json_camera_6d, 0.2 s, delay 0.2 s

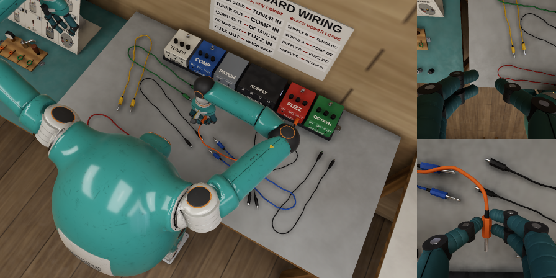R -21 -71 1319, -3 40 91, -90 -41 15, 8, tips 0 -13 145, 12 12 146, -12 12 146. L -462 -356 1126, -5 40 91, 87 47 -16, 22, tips 0 20 146, 12 -18 146, -12 -18 146. Base. Camera 2087, 4 -40 -91
{"right": {"position": [-0.021, -0.071, 1.319], "rotation": [-0.434, 0.819, -0.376, -0.900, -0.410, 0.147], "gripper": 0.008, "thumb": [0.000, -0.013, 0.145], "index": [0.012, 0.012, 0.146], "middle": [-0.012, 0.012, 0.146]}, "left": {"position": [-0.462, -0.356, 1.126], "rotation": [0.492, -0.787, 0.372, 0.869, 0.469, -0.157], "gripper": 0.022, "thumb": [0.000, 0.020, 0.146], "index": [0.012, -0.018, 0.146], "middle": [-0.012, -0.018, 0.146]}, "base": [0.000, 0.000, 0.000]}

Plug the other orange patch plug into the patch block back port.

{"right": {"position": [0.016, -0.128, 1.346], "rotation": [-0.435, 0.818, -0.376, -0.900, -0.411, 0.147], "gripper": 0.000, "thumb": [0.000, 0.001, 0.140], "index": [0.012, 0.002, 0.142], "middle": [-0.012, 0.002, 0.142]}, "left": {"position": [-0.462, -0.356, 1.126], "rotation": [0.492, -0.787, 0.373, 0.869, 0.469, -0.157], "gripper": 0.022, "thumb": [0.000, 0.020, 0.146], "index": [0.012, -0.019, 0.146], "middle": [-0.012, -0.019, 0.146]}, "base": [0.000, 0.000, 0.000]}
